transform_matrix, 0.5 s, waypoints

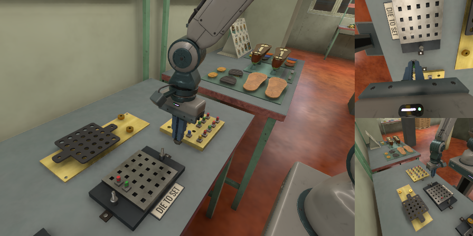R 451 -1 107, 0 -1 -100, 100 6 0, 6. Base. Camera 208 360 448, 48 -69 -55, -78 -62 9
matrix: -0.065 0.998 0.002 0.451 0.998 0.065 -0.009 -0.001 -0.009 0.001 -1.000 0.107; gripper: 0.006
base: 0.000 0.000 0.000

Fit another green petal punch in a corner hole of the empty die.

matrix: -0.833 0.553 0.001 0.432 0.553 0.833 0.001 0.078 0.000 0.001 -1.000 0.108; gripper: 0.000
